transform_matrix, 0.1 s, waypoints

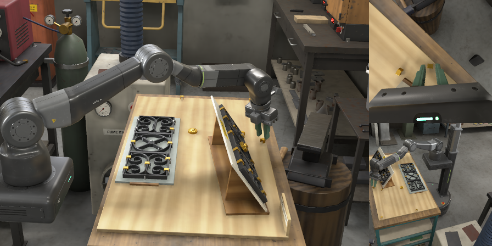R 816 329 48, 17 20 -96, 74 -67 0, 23. Base. Camera 577 -1251 858, -3 90 -44, 100 4 3
matrix: 0.644 0.745 0.173 0.816 0.718 -0.667 0.199 0.329 0.264 -0.004 -0.965 0.048; gripper: 0.023
base: 0.000 0.000 0.000

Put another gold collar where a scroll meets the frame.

matrix: 0.632 0.757 0.169 0.816 0.729 -0.654 0.201 0.331 0.262 -0.004 -0.965 0.038
